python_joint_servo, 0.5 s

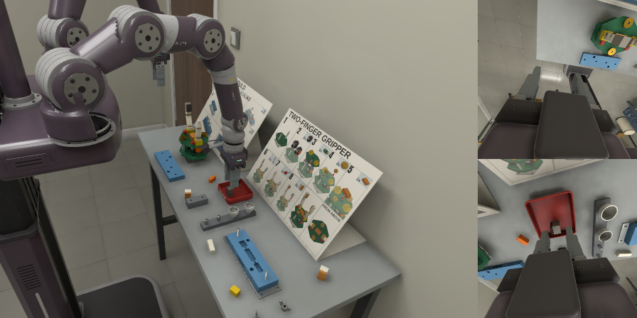R joints -14 62 24 77 -2 18 18, 468 -86 69, 1 -1 -100, -2 -100 1, 34. L joints 32 23 23 108 -1 27 -32, 357 380 268, -1 0 -100, 0 -100 0, 64. Torso joints 883. Base. Camera 73 -864 715, 40 74 -54, 90 -44 6
right.servo_j([-0.251, 1.077, 0.412, 1.337, -0.040, 0.309, 0.312])
right.gripper.move(0.034)
left.servo_j([0.567, 0.398, 0.400, 1.879, -0.014, 0.469, -0.553])
left.gripper.move(0.064)
torso.move(0.883)
base.move(0.000, 0.000, 0.000)

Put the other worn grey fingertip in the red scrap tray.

right.servo_j([-0.086, 0.897, 0.458, 1.452, -0.255, 0.306, 0.593])
right.gripper.move(0.037)
left.servo_j([0.258, 0.463, 0.403, 1.812, -0.013, 0.459, -0.235])
left.gripper.move(0.047)
